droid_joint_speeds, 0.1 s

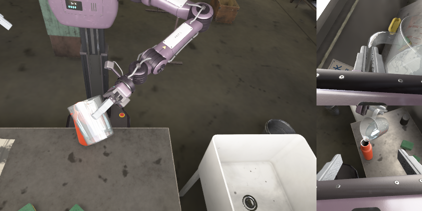R joints 122 67 -91 101 -69 45 -110, 496 -184 541, 17 72 -68, 97 -24 -1, 110. L joints 85 59 -104 108 4 -8 30, 632 86 372, 73 -64 -23, -53 -32 -78, 10. Torso joints 888. Camera 1054 153 944, -62 18 -76, 10 98 15

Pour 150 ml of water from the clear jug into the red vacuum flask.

[0.00, 0.00, 0.00, 0.00, 0.00, 0.00, 0.00, 0.00, 0.01, 0.01, -0.01, 0.11, 0.09, -0.14, -0.28, 1.00, 0.000]
